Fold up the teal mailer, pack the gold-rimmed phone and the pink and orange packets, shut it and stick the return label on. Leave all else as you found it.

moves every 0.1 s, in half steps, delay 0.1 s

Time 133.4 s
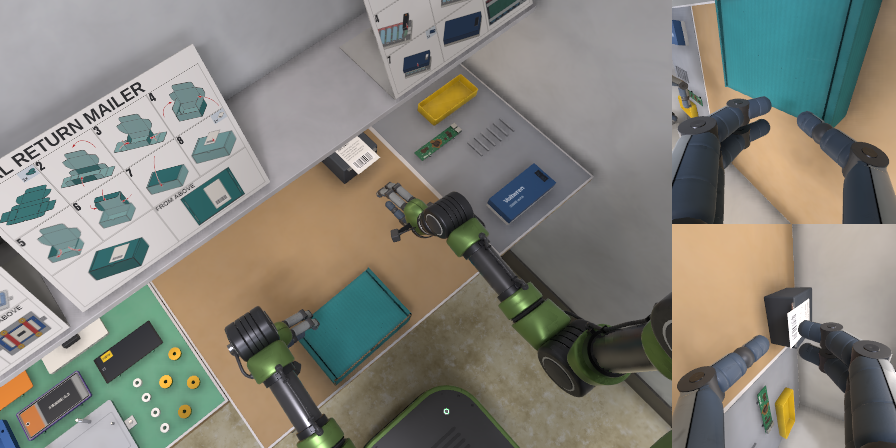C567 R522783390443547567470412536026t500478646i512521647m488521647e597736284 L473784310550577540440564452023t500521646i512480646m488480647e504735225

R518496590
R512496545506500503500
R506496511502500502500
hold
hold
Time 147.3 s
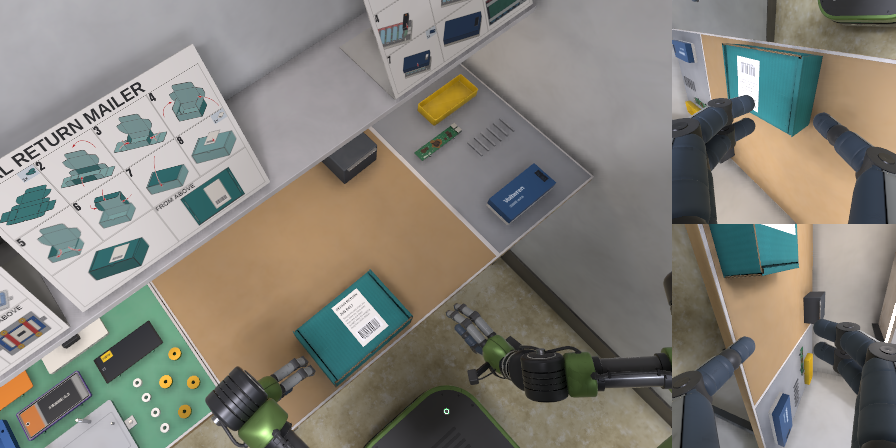C567 R556784313443541571474409532053t500465645i512534647m488535647e663713278 L470772282550577541440564452053t500536646i512466647m488466647e514736210

hold
hold
hold
R502500498
hold
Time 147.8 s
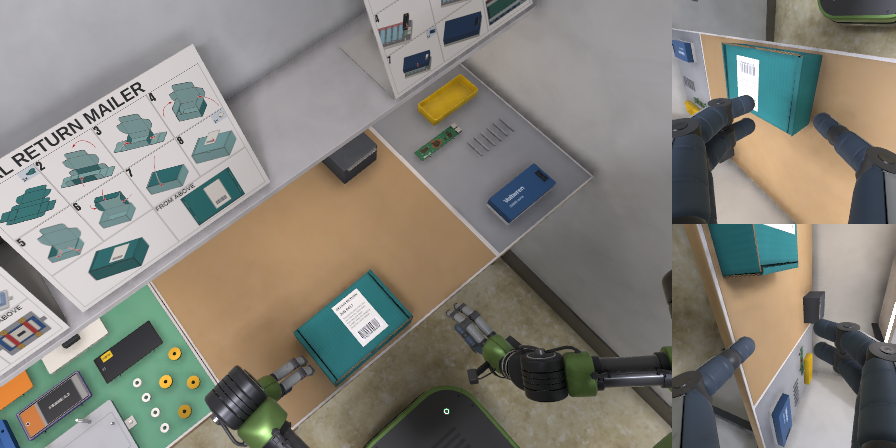C567 R556784313443541571475409532053t500465645i512534647m488535647e663713278 L470772282550577540440564452053t500536646i512466647m488466647e514736210

R502500498
hold
hold
hold
hold
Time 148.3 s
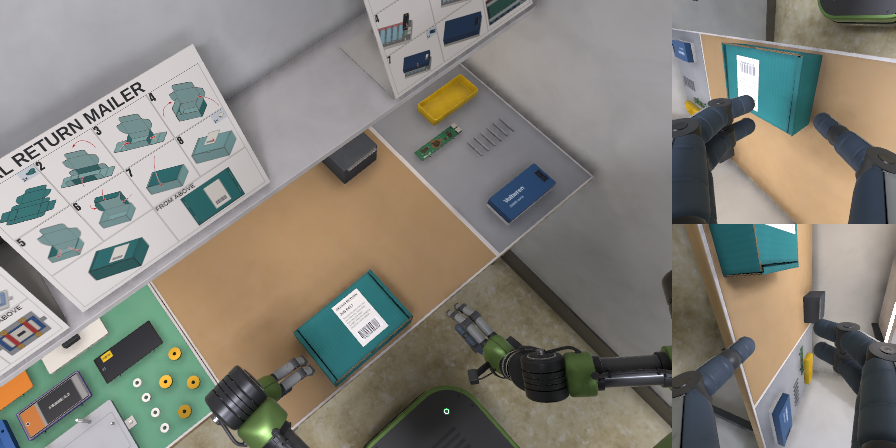C567 R556784313443541571475409532053t500465645i512534647m488535647e663713279 L470772282550577540440564452053t500536646i512466647m488466647e514736210

hold
hold
hold
hold
hold
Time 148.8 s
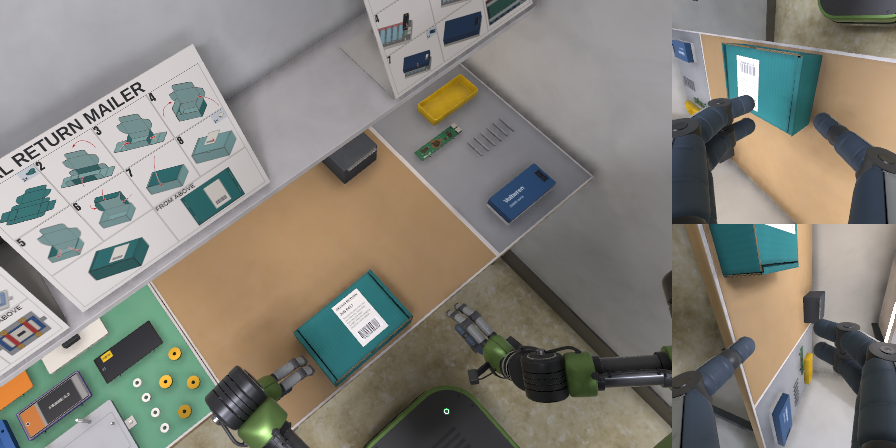C567 R556784313443541571475409532053t500465645i512534647m488535647e663713279 L470772282550577540440564452053t500536646i512466647m488466647e514736210

done
